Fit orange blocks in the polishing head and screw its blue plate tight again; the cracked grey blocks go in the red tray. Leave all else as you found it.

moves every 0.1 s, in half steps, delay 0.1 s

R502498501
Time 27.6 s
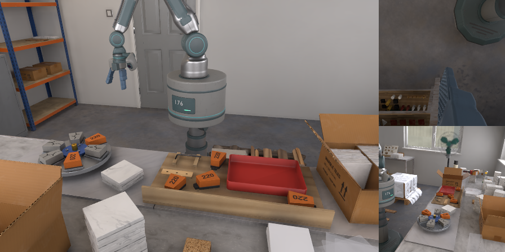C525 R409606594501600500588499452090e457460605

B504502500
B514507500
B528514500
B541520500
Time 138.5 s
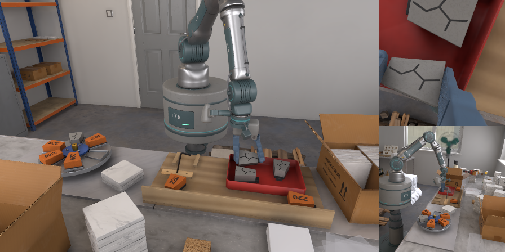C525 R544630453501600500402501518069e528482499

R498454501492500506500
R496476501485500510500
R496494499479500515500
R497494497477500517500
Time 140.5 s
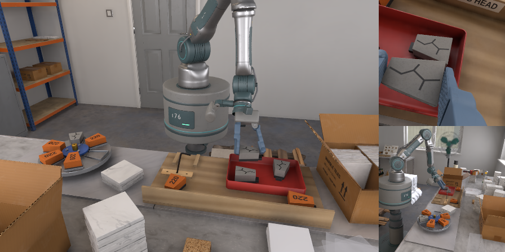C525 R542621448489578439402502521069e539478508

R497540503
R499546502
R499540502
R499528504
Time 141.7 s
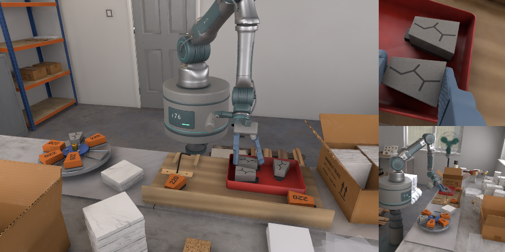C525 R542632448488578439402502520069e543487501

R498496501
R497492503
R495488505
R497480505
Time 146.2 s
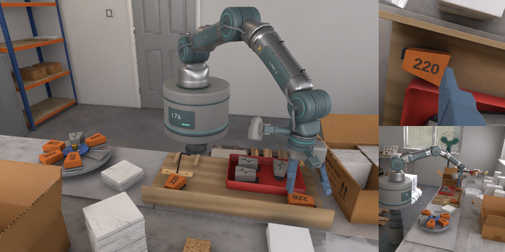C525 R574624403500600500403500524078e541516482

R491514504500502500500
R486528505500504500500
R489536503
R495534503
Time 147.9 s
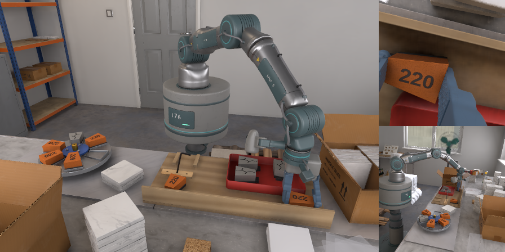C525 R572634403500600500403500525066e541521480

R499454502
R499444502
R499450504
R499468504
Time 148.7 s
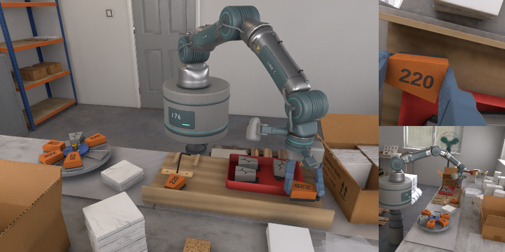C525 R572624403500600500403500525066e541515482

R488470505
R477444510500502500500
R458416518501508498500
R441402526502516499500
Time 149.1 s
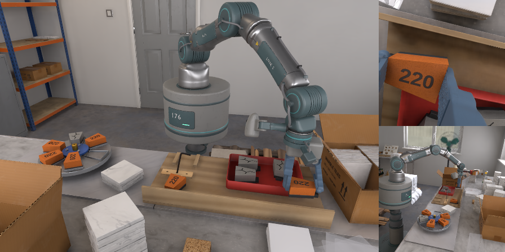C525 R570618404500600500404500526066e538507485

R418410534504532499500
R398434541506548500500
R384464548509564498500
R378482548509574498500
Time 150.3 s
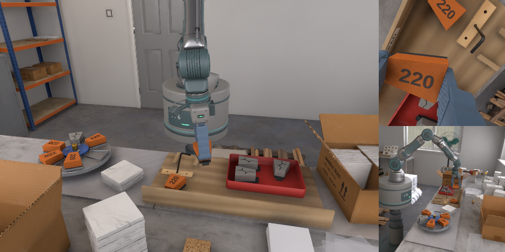C525 R504602430510599508504492600066e499476500

R378496548509578498500
R378496548508578500500
R376496548506578500500
R376496548506578500500
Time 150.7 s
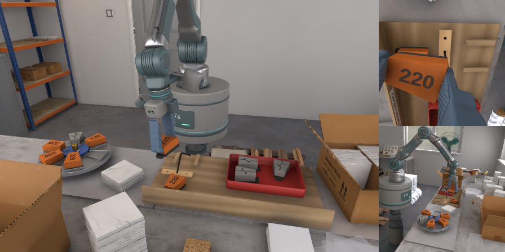C525 R483602439515599507550486585066e489474504

R376496548508578500500
R376496548508578500500
R376496546508578500500
R378498546506578500500
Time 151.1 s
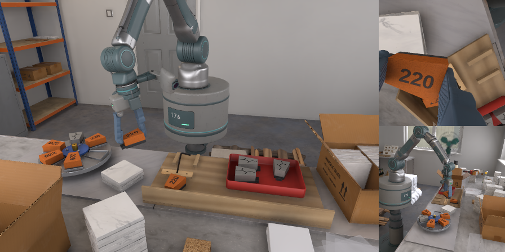C525 R458601448519598503587482546066e475473510

R381508545506572500500
R387520543506564500500
R406544535506548502500
R431564527503530503500
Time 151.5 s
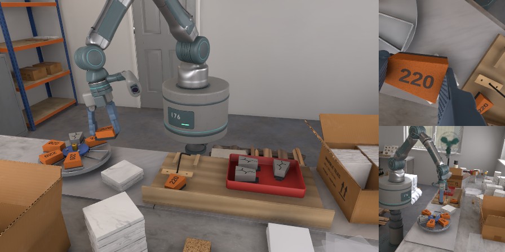C525 R432604458521598497597479491066e459477515

R457568515501512502500
R475554508
R490530506
R499510504
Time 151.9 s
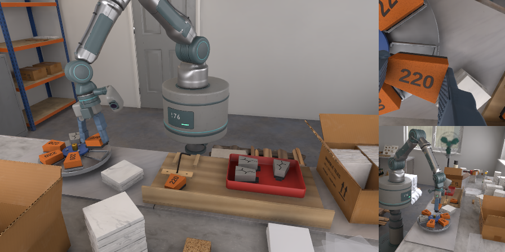C525 R423617461521598497596479483066e453484512

hold
hold
hold
hold
R504496499
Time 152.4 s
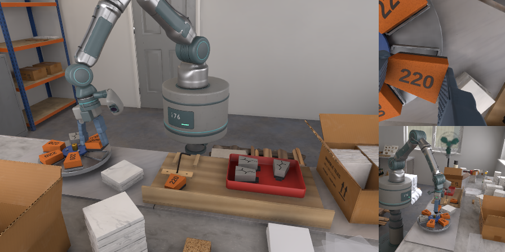C525 R423618461520598497596480483066e453484512

hold
R504496499
hold
hold
hold
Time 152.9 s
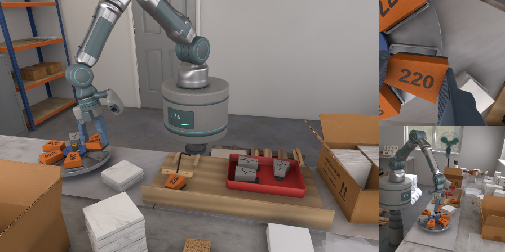C525 R423618461520598497596480483066e453484512

R502508501499502502500
R502520499
R504522501
R499514502
R498506501
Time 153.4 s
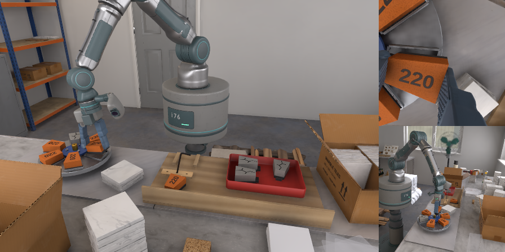C525 R423622461520598497596480482066e452486510

R499504498
R500500500
R500498506
R499498504
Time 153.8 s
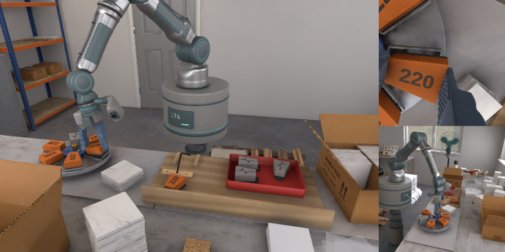C525 R423623461520598497596480482066e451487510

R501500498499500502500
R499502498501500502500
R498502501501500504500
R495502505501500504500
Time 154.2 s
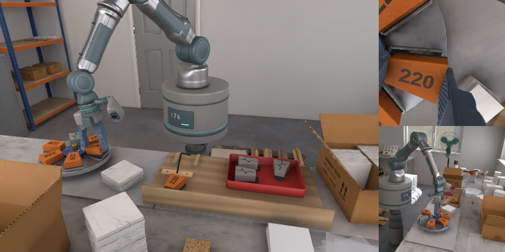C525 R422623461518598497597481482066e451487509

R495504505500500506500
R493504502500500506500
R495504503500500508500
R495506503501500511500
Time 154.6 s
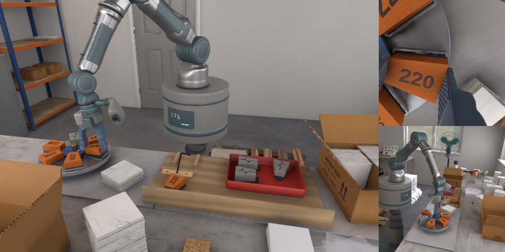C525 R421624461514599498597486482066e452487509

R501508502503500513500
R504510501504502516500
R506510500502500515500
R504504499500500508500
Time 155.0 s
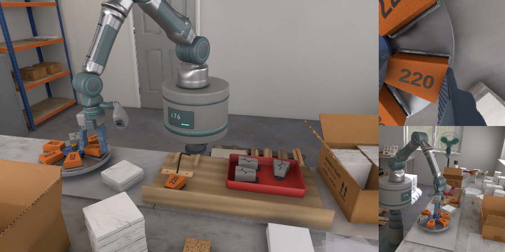C525 R421626461505600500598495481066e454486508

R504500501
hold
hold
R501498502500500500510
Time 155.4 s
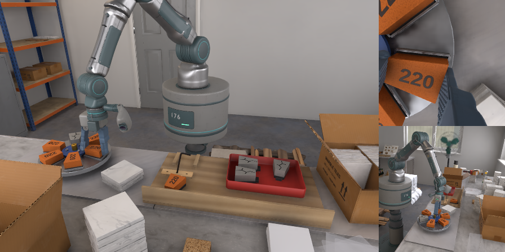C525 R421627461501600500598499481066e456486507

R501498502500500500508
hold
R502494501
R504478501
R504458501
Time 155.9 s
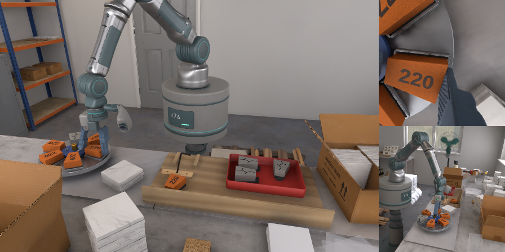C525 R421627461501600500598499481074e456486507

R498436506500494500500
R489426511500484500500
R468446527500456500503
R452476541500426500500
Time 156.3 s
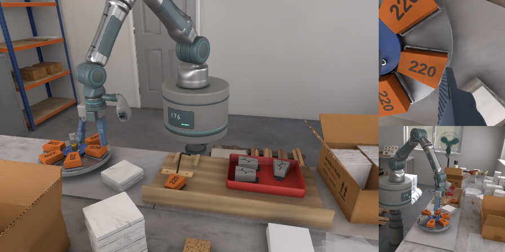C525 R420614462501600500599499489074e458478514

R441498551500408500500
R441500553500404500500
R442498553502402501500
R442498553501402502500
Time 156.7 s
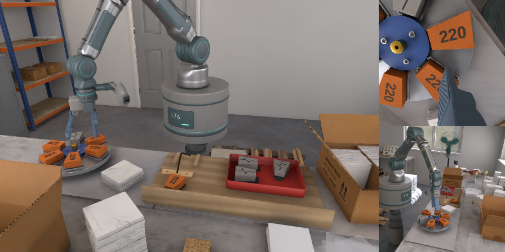C525 R408614472502600499587499549077e452478519

R441498551499404502500
R441498551499404502500
R441496551501404502500
R443498551501404502500
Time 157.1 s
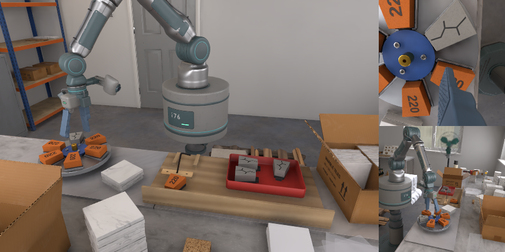C525 R396614482502600499537500593077e446479525

R445498552501404502500
R445502550501410502500
R457514538501438502500
R475526524501468502500
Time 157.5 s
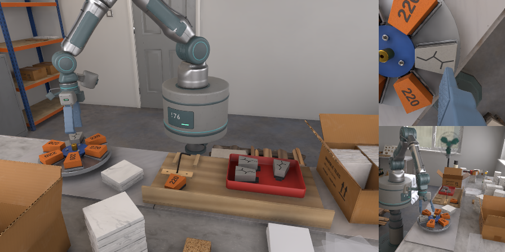C525 R385614492501600500475501597077e440482529

R491522512
R499506504499498502500
hold
R502496501500500500500
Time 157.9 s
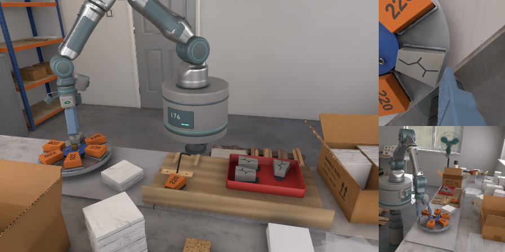C525 R382618494501600500467500594077e438484529

hold
hold
R504512499
R504528499
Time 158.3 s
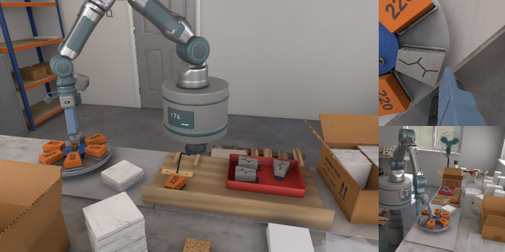C525 R382618494501600500467500594077e437484529

R502536499
R501532498
R504526499
R504520499
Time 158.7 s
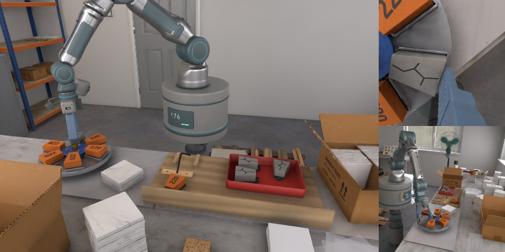C525 R382625494501600500467500594077e435488527

R504510499
hold
hold
R502496501500500500460
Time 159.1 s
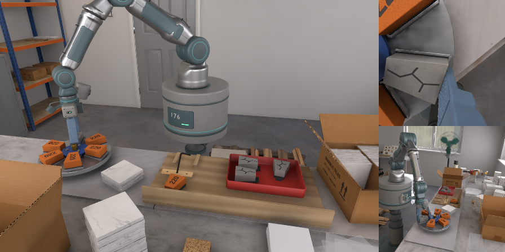C525 R383628494501600500467500594077e434489526

R502498501500500500460
R502498501500500500460
R502498501500500500460
R502498501500500500490
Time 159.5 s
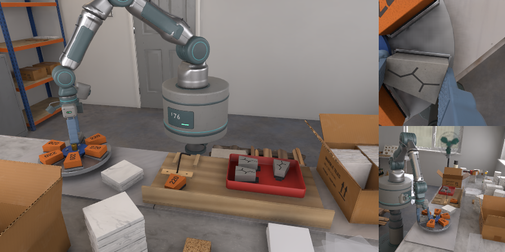C525 R383628494501600500467500594066e434490526

R502498501500500500490
R502498501500500500490
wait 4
R504494501505500503500
R504488499513500506500
R504486499517500507500
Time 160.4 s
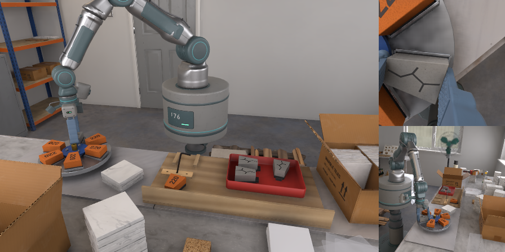C525 R383627493500600504467496594066e435489525

R502486501515498506500
R501488504511498505500
R499492510508500502500
R498492514506500502500
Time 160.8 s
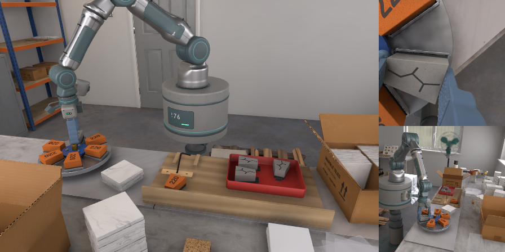C525 R383625494497599512467487593066e437489523

R496492515505500503500
R499486512501500502500
R500478508496500499500
R500466508492500498500
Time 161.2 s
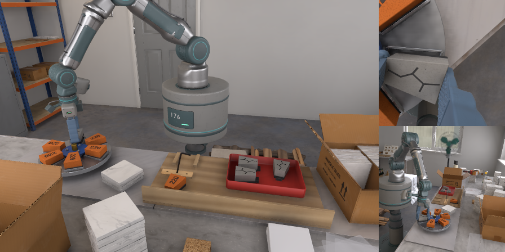C525 R382623496496599514467486593066e437488524

R498462506489500495500
R501470502
hold
hold
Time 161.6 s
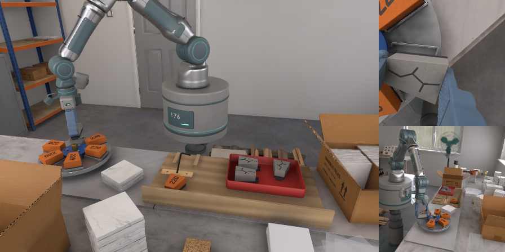C525 R381618497498600509467491594066e438485527

hold
hold
R513470499
R527442493
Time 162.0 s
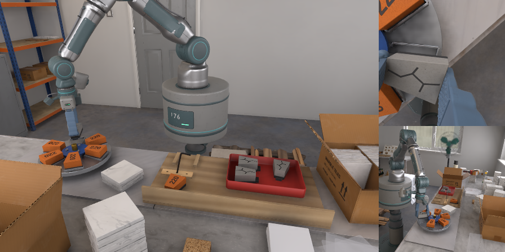C525 R381618497498600509467491594066e438485527

R552418483498496499500
R576418472498492499500
R601438463498486499500
R619466455499482498500
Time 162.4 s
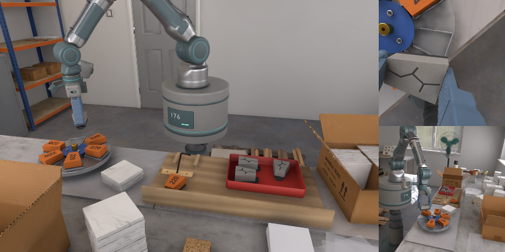C525 R395603492497600508462492592066e452472529

R631488452499478498500
R631496452499478498500
R631498452499478498500
R633498452497478495500
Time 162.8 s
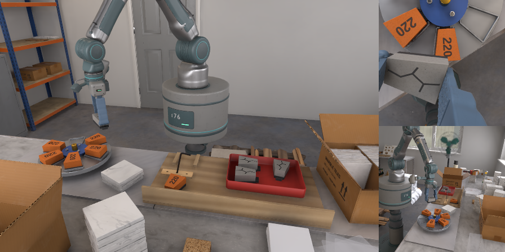C525 R420602482497600507449492585066e465466526

R633496450497476495500
R633498452497476497500
R631498450497476497500
R631498452497478495500
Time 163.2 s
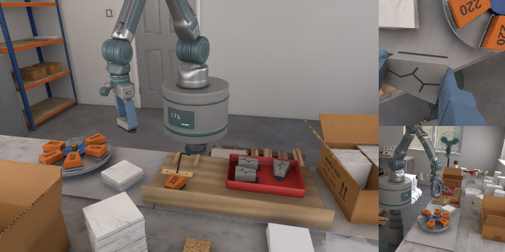C525 R446601472497600505435494576066e478464522

R631496452499478496500
R631498452499478498500
R633498452497476497500
R633498452497476495500
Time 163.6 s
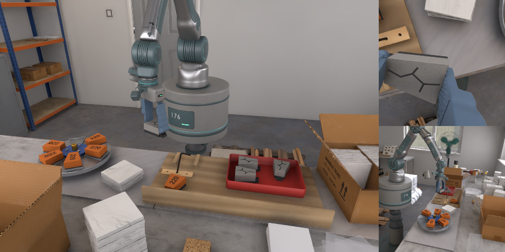C525 R472601462497600504424495565066e490463518

R631498452497476495500
R631498452497478495500
R631498452497478495500
R631498452499476498500
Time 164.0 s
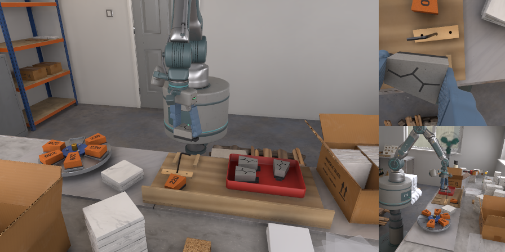C525 R497601452498600503415497552066e502465514

R629498451499476498500
R631496452497476495500
R629496451497478495500
R631498452497478495500
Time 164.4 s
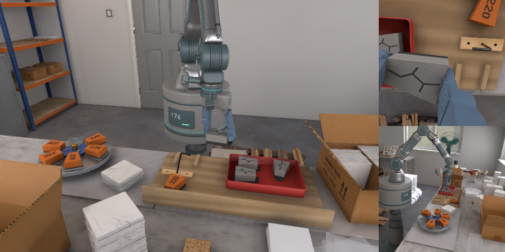C525 R523601442498600502407498538066e514470508

R631500452497478497500
R628502453497476497500
R619518457497480497500
R608538460497484495500
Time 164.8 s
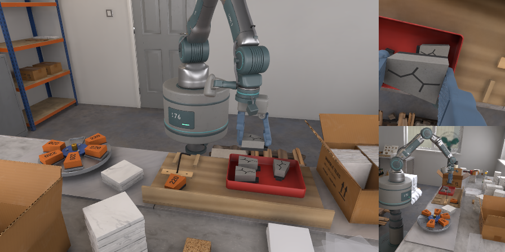C525 R548603432499600500403498524066e526477502

R585564469499488496500
R564576476
R541576484
R527560491
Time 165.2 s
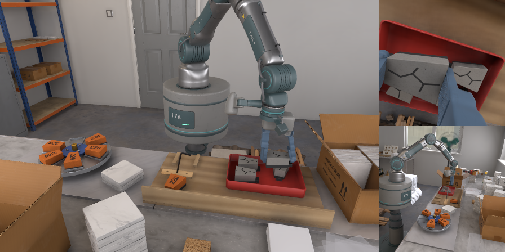C525 R562617427500600501402499518066e535490494

R514534495
R504510501498500499500
R499496502
hold
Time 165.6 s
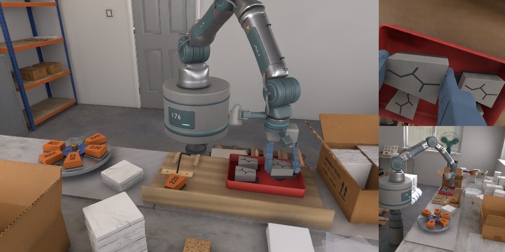C525 R564621426500600500402500518066e536493493

hold
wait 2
R495496503
hold
hold
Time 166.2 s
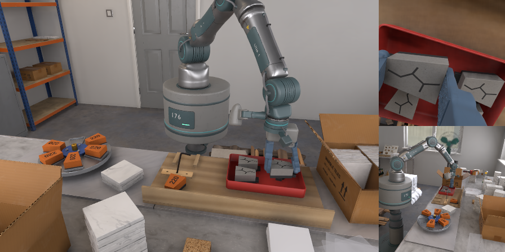C525 R563622426500600500402500518066e536493492

hold
R499512502
R500528500
R500546500
R500548500
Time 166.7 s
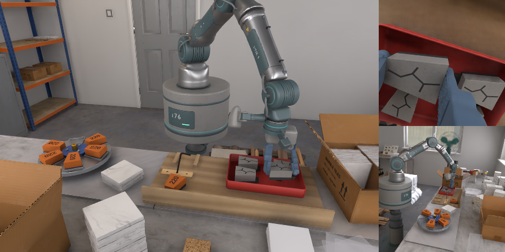C525 R563626426500600500402500518066e537497490

R499540504
R499524504
R499510504
hold
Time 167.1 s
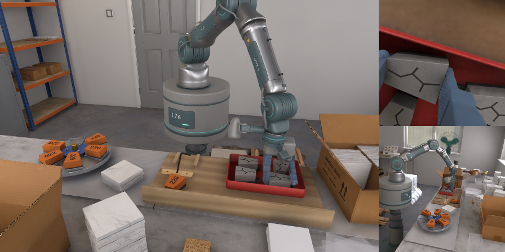C525 R563633426500600500402500518066e538501488

hold
R499498502500500500510
R499496502500500500508
hold
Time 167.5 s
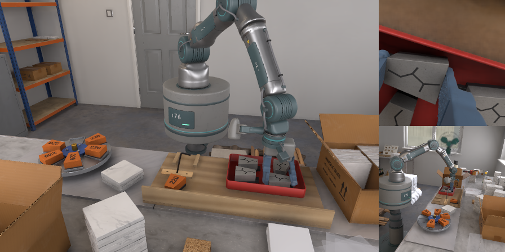C525 R563633426500600501402500518066e538501488

R499492502
R499476504
R495456505
R489434503498506499500
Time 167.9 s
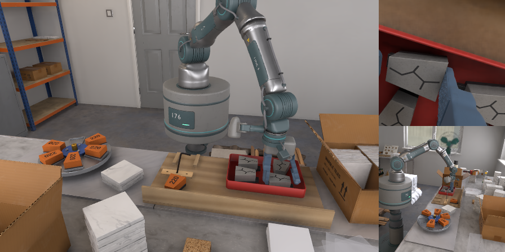C525 R563629426500600500402500518074e537498489

R479428501500520500500
R461448498500550500500
R445478498500578500488
R435496495501594498500
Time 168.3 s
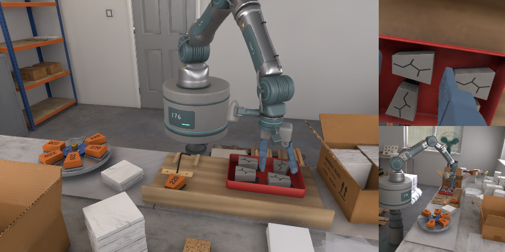C525 R556620425500600500412500547074e532491492

R435498495501598498500
R435498497500600500500
R437496496500598500500
R437496496500598500500
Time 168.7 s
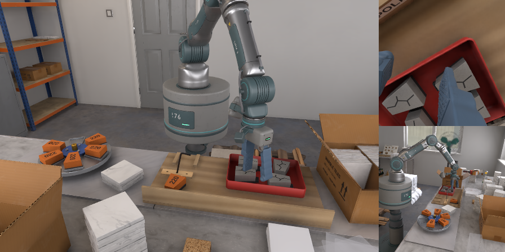C525 R543620424500600500462500593062e526489491

R435498495501598498500
R435498497500598500500
R435496495500598500500
R436496498500598500500
